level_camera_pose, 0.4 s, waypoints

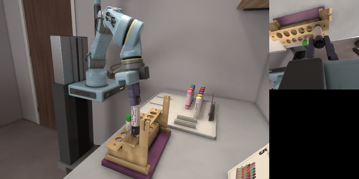R 14 165 456, 16 98 -15, -40 -8 -91, 25. Base. Camera 382, 1 28 96, 100 -4 0
R503541364516598485460492409025 B500500500

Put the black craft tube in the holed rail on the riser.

R503544365516597484460492409000
